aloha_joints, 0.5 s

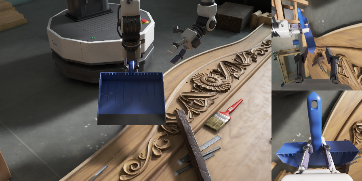R joints 117 -14 109 46 -17 6, 461 -158 209, -11 8 -99, 62 78 -1, 20. L joints 102 -4 96 90 -63 -79, 504 30 231, -2 -88 -47, -7 47 -88, 56. Torso joints 82. Camera 1189 -720 777, -63 51 -58, 63 78 -1
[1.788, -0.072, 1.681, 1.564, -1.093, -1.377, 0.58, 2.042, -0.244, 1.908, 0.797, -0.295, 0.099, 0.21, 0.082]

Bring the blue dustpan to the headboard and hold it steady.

[1.625, -0.124, 1.559, 1.672, -1.343, -1.423, 0.58, 2.002, -0.302, 1.760, 0.524, -0.321, 0.098, 0.00, 0.082]
